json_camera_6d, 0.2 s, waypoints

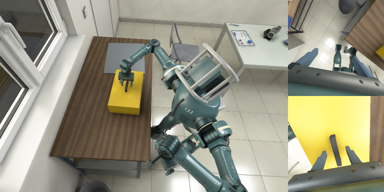R -132 -86 1242, -5 57 82, -100 -9 1, 60. L 85 299 753, -4 57 82, -36 -77 52, 110. Base. Camera 1107, 4 -57 -82
{"right": {"position": [-0.132, -0.086, 1.242], "rotation": [-0.080, 0.815, -0.574, -0.996, -0.094, 0.007], "gripper": 0.060}, "left": {"position": [0.085, 0.299, 0.753], "rotation": [-0.932, 0.273, -0.240, -0.361, -0.772, 0.523], "gripper": 0.110}, "base": [0.000, 0.000, 0.000]}

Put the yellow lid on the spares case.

{"right": {"position": [-0.126, -0.102, 1.215], "rotation": [-0.080, 0.814, -0.575, -0.996, -0.094, 0.005], "gripper": 0.060}, "left": {"position": [0.085, 0.299, 0.753], "rotation": [-0.932, 0.273, -0.240, -0.361, -0.772, 0.523], "gripper": 0.110}, "base": [0.000, 0.000, 0.000]}
